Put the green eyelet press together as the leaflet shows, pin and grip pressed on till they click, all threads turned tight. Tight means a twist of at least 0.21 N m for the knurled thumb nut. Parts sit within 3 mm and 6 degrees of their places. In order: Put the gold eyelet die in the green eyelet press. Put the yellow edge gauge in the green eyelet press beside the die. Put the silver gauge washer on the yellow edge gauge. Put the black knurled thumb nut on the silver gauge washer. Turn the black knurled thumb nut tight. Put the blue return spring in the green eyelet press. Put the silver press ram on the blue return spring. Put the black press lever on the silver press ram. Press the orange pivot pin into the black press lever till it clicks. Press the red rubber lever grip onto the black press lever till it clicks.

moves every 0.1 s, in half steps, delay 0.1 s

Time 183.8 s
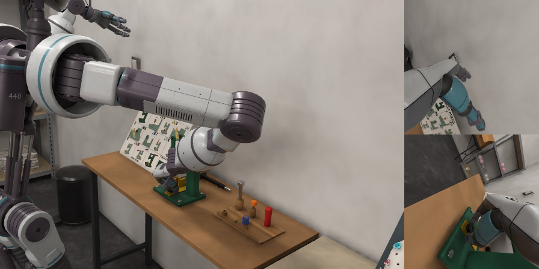C520 R480702639532584543425494566015t522534653i523585655m509554593e534587525 L411553768596527490504455411119t521514652i530370654m506370654e305618706

R500500500500502500500t500505499i501493499
R500500500500502500500t501516495i502482495m500500497
R500500500500504500500t502526491i504471491m500499496
R499500498500506500500t503529489i505469490m500500496
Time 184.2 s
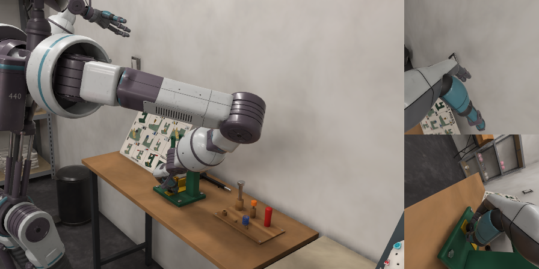C520 R480702639533584543426494567012t522538653i523584655m509555592e534588525 L411553768596527490504455411119t521514652i530370654m506370654e305618706

R497500500500518500500t503529489m500500496
R496500501500532500500m500500496
R497500503502538499500m500500496
R498500504502540499500m500500496e494532515
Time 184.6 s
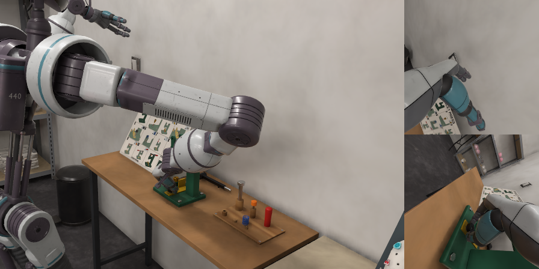C520 R480702639539585536439494579010t519538653i523582654m509554586e533593525 L411553768596527490504455411119t521514652i530370654m506370654e305618706

R498500504502540499500
R500498503502542499500t508530489m500500496
R500498503499542498500
R501500504499542498500e495536541
